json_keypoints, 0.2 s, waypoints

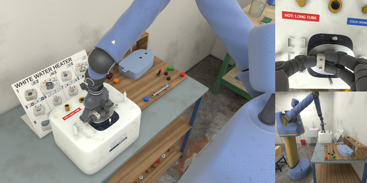R 617 116 228, 12 -5 -99, 8 -100 6, 12, tips 0 -19 158, 15 16 159, -15 16 160. Base. Camera -12 527 1113, 50 -52 -70, -67 -74 7
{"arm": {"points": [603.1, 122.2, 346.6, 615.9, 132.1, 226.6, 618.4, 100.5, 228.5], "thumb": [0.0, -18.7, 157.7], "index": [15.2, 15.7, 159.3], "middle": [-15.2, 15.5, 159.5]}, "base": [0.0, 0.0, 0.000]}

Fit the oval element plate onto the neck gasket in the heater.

{"arm": {"points": [602.8, 122.7, 342.5, 616.1, 126.6, 222.9, 617.6, 106.7, 224.1], "thumb": [0.0, -3.6, 149.6], "index": [15.2, 0.8, 149.7], "middle": [-15.2, 2.9, 152.6]}, "base": [0.1, -0.2, 0.000]}
